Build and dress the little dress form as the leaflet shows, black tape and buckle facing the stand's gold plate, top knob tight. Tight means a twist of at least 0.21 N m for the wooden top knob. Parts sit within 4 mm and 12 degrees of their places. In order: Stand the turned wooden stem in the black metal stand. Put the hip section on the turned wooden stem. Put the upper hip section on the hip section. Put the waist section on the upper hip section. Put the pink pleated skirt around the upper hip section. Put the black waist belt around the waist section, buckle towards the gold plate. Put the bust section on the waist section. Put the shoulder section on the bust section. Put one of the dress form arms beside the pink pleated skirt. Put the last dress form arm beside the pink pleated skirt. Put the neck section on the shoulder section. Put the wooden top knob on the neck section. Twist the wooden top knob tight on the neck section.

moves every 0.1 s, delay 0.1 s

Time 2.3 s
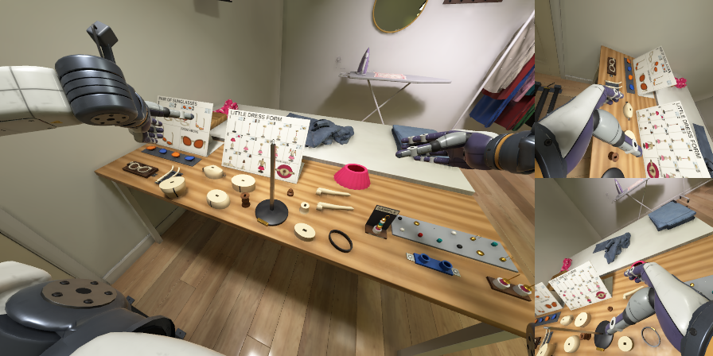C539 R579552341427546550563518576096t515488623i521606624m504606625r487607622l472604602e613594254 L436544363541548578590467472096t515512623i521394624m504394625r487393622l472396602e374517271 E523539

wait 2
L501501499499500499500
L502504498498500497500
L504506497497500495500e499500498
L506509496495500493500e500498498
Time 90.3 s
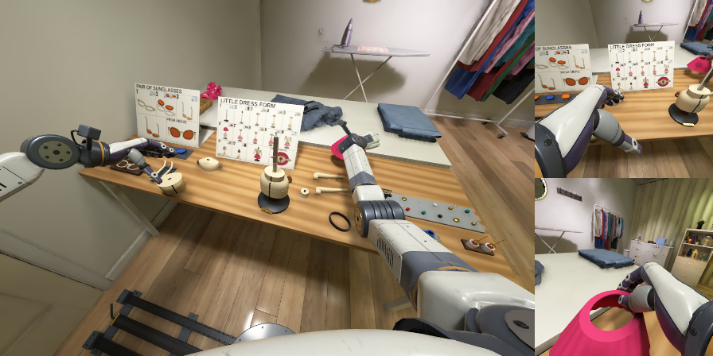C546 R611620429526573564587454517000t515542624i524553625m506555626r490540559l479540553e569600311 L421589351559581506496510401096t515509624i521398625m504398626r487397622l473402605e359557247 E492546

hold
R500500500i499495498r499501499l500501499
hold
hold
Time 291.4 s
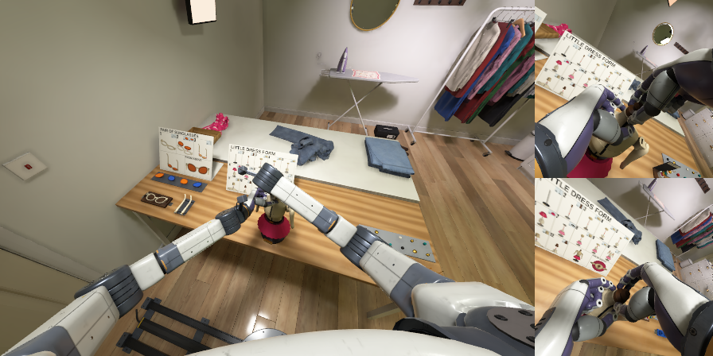C546 R506641365500600500543500590028t514526624i525566626m507570626r490543556l478542551e562616298 L505647365591534521523500403019t515476624i515430625m506455563r490457556l478458551e410617272 E492546

hold
R499500500500499500500
R499500500500486500500e516496501
R499500500500466500500
R501500501500451500500
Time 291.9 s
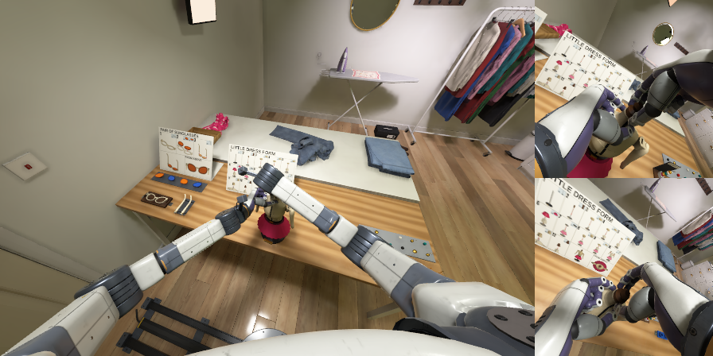C546 R506641365500600500537500593029t514524624i525567626m507571626r490543556l478542551e565616298 L505647365591534521523500403019t515476624i515430625m506455563r490457556l478458551e411617272 E492546

R501500500500446500500t501499500i500502500r500499502l500499501
R501500500500445500500m500499500
R500500500500445501500l500500501
R500500500499446501500l500500501
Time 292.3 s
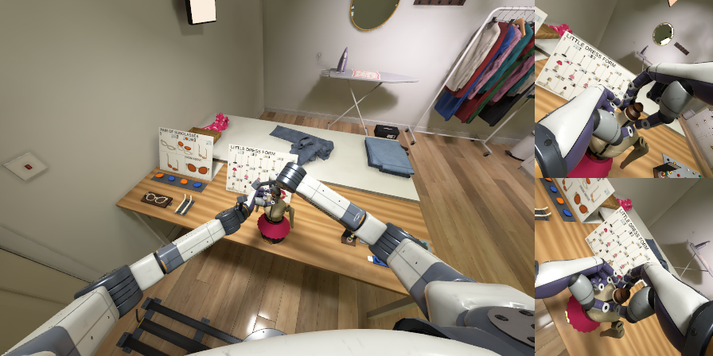C546 R506641365501600500468500595031t514524624i525569626m507570626r490542558l478541552e582610298 L504647365591534522523500403019t515476624i515430625m506455563r490457556l478458551e410617272 E492546

R500499500499446501500
R500499501500447501500
R500499501500448501500
R500499501500448501500
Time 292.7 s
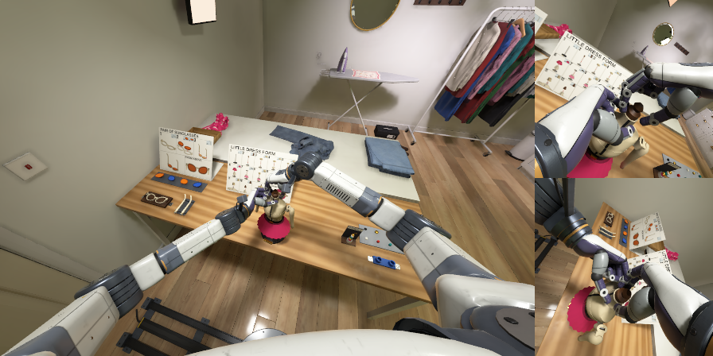C546 R507641365502600500412501548031t514524624i525569626m507570626r490542558l478541553e589601302 L504647365591534522523500403019t516476624i515430625m506455563r490457556l478458551e410617272 E492546

R499500500499447501500
R499500500499446501500
R499500500500445500500
R500500501500445500500
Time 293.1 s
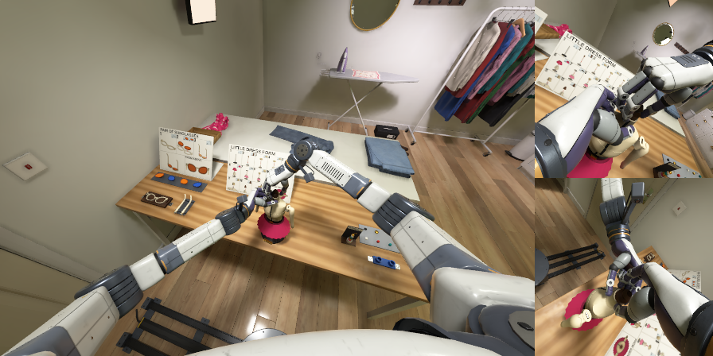C546 R507641365500600500403500476031t514524624i525569626m507570626r490542558l478541553e579595311 L504647365591534522523500403019t516476624i515430625m506455563r490457556l478458551e410617272 E492546

R500500501500445500500i499500500r500500502l501500502
R500499500500454500500r500499505
R500499500500475499500t500501500l501498503
Rr500499504l501498503
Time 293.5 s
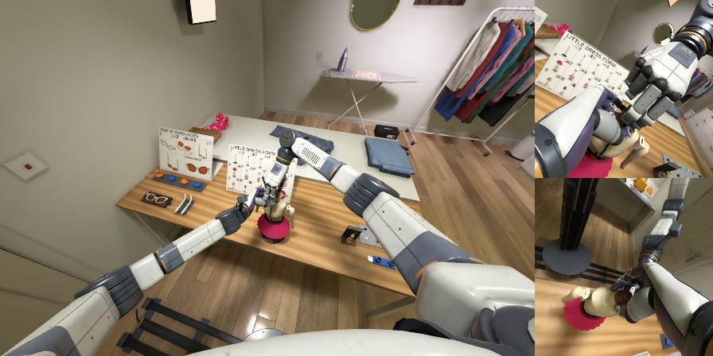C546 R507641365499600500443499418031t514524624i524569626m507570626r490542561l478541554e560587320 L505647365591534522523500403019t516476624i515430625m506455563r490457556l478458551e411617272 E492546

R501500501500499499500r500499503l501498503
Rt500504500i500494500m500494500r500499503l500500503
hold
Rt500504501i500494500m500494500
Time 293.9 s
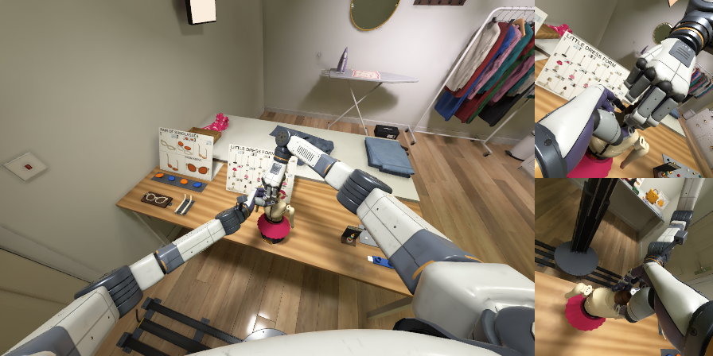C546 R507640365500600500450500414028t515525624i524568626m507568626r490540565l479538558e557585321 L504647365591534522523500403019t516476624i515430625m506455563r490457556l478458551e410617272 E492546

Rt500499500i499494500m499499499
Ri500494500
Rt500504499i500498499m500497499
Rt502516497i499495498m500492498r500501499
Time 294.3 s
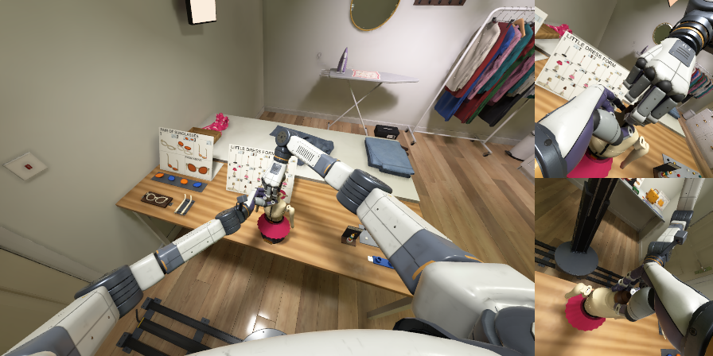C546 R507640365500600500450500414023t515525625i524561626m506566625r490540566l479539559e557585321 L504647365591534522523500403019t516476624i515430625m506455563r490457556l478458551e410617272 E492546

Rt503527492i497488495m500486495r500500497l501501498
Rt504535486i497483493m499481492
Rt503528490i497486495m499484493r500500497l501500497
R499501500500510500500t502524492i498488496m499485494r500500497l500500498
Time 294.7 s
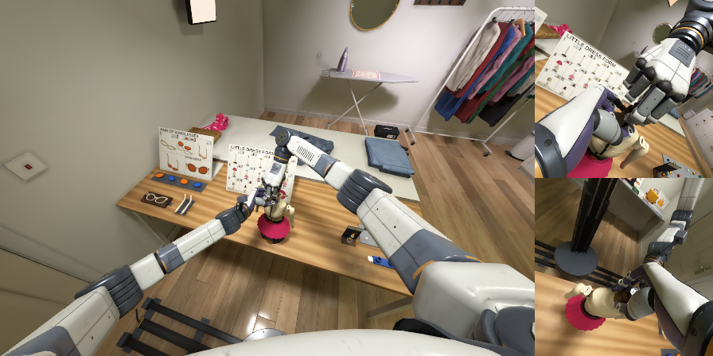C546 R507640365500600500449500414019t515528624i524560625m507566626r490540564l479540557e557585321 L504647365591534522523500403019t516476624i515430625m506455563r490457556l478458551e410617272 E492546

R499502500500530499500r500500497l500500498
R500502500501547500500t503527490i497487495m499484493r500500497l500500498e549522483
R501502501501555500500t505531488i497487495m498482492r500500497l500501498
R501502502500556500500t507533486i497485494m498479491l500501498
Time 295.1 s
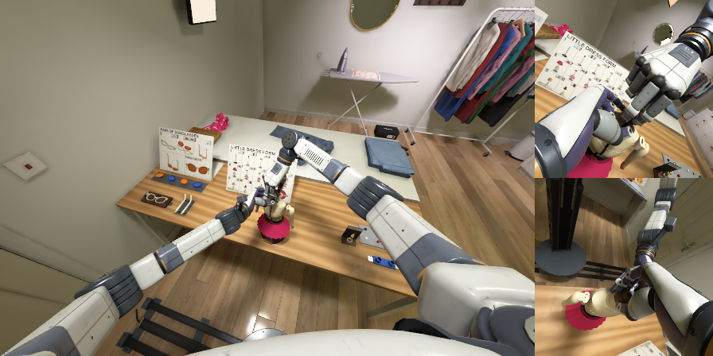C546 R507640365501600500423500436019t512529624i524559625m507566626r490540560l479540555e568590317 L504647365591534522523500403019t516475624i515429625m506455563r490457556l478458551e411617272 E492546

R500502502500556500500r500501498l500501498
R501502502501556500500t508532487l500501498
R501502502501555500500m499478490r499501498
R502502502501554500500e516519476
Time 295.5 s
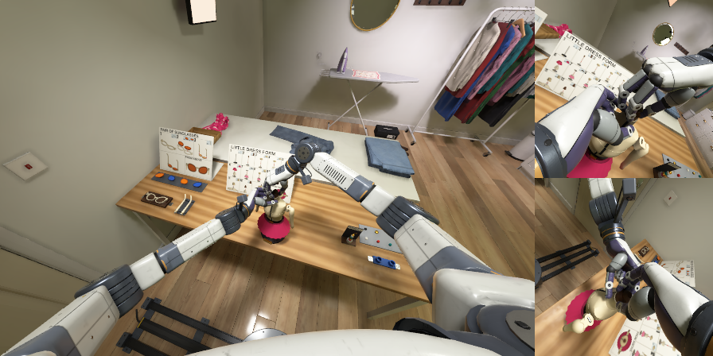C546 R506640365500600500400500507018t512530624i525559625m506567626r491541558l479541552e585598307 L505647365591534521523500403019t515475624i515429625m506455563r490457556l478458551e411617273 E492546

R503502502500554500500
R503502502500555499500t509532487r500502499
R503502502500555499500e482524488
R504502502500550499500
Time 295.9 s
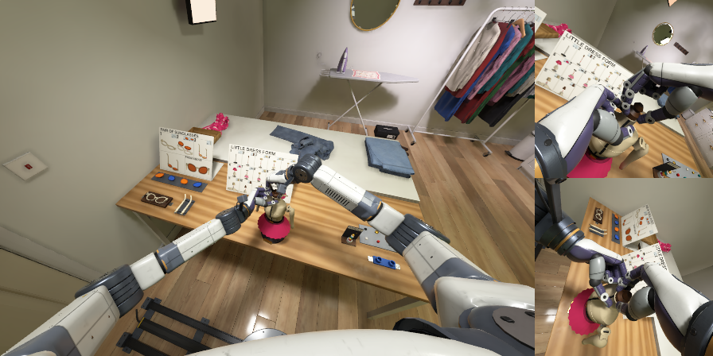C546 R506640365499600500431500572018t512530624i525559625m506567626r490542556l478541551e589605299 L505647365592534521522500403019t515476624i515429625m506455563r490457556l478458551e411617272 E492546

R504501501500532499500
R504501501500514499500t512532487
hold
Rt514532487i495486494
